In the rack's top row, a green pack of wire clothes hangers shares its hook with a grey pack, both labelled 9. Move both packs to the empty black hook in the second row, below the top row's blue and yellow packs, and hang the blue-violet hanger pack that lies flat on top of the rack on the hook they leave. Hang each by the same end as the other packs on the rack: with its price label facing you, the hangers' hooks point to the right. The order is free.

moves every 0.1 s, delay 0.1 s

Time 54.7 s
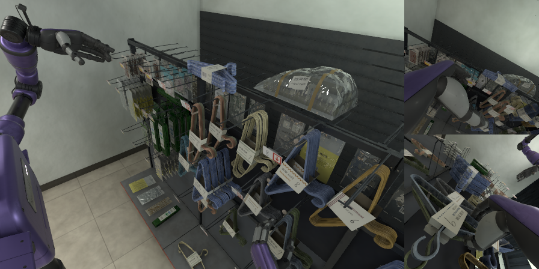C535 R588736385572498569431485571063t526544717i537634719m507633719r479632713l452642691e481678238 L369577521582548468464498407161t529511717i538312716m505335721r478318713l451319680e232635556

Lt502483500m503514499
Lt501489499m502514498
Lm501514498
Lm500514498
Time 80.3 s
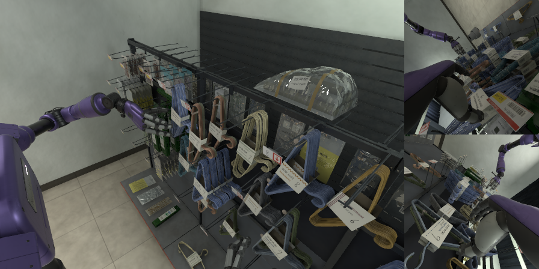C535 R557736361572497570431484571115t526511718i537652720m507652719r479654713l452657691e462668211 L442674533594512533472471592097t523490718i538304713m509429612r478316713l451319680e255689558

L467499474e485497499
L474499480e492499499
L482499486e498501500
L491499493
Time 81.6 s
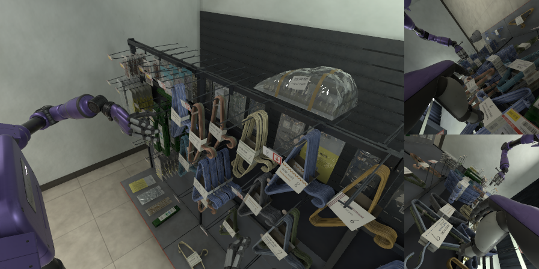C535 R557736360572497569431485571115t526511718i537652720m507652719r479654713l452657691e462668211 L428674522594513532473471592097t523490718i538304713m509429612r478316713l451319680e240685557

hold
hold
hold
hold
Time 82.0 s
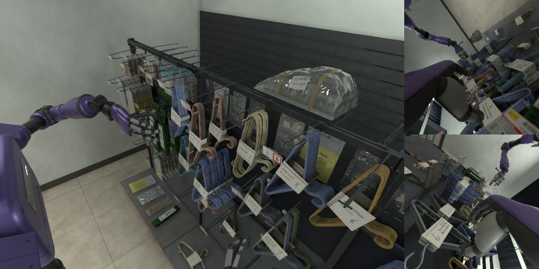C535 R557736360572497569431484571115t526511718i537652720m507652719r479654713l452657691e462668211 L428674522594513532473471592097t523490718i538304713m509429612r478316713l451319680e240685557

hold
hold
hold
hold
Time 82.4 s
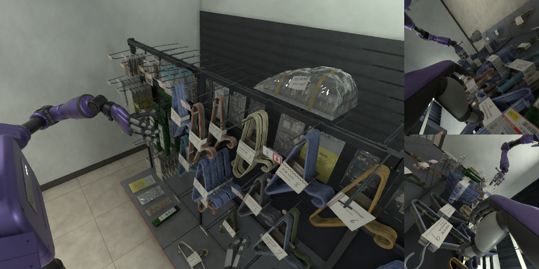C535 R557736361572497569431484571115t526511718i537652720m507652719r479654713l452657691e462668211 L428674522594513532473471592097t523490718i538304713m509429612r478316713l451319680e240685557

done
